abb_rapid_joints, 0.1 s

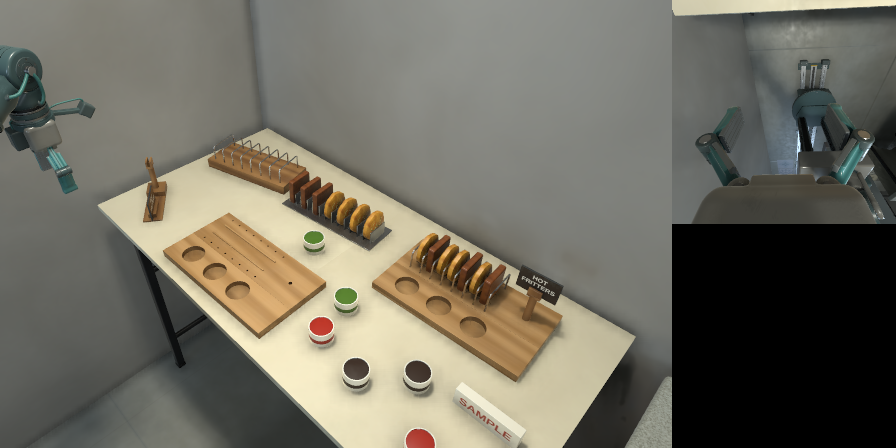R joints -27 114 106 106 0 -114 27, 599 274 1067, 0 0 -100, 0 -100 0, 96. Torso joints 531. Base. Camera 414 -674 1636, 54 54 -65, 71 -71 0
MoveAbsJ [-26.6,114.0,106.1,106.1,0.0,-113.9,26.5], vmax, fine, tool0;
g_MoveTo 96.0;
Set_torso [530.8];
Set_base [0.0,0.0,0.0];

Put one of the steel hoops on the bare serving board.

MoveAbsJ [-26.6,113.9,106.4,106.4,0.0,-113.9,26.6], vmax, fine, tool0;
Set_base [55.0,-1.2,0.0];
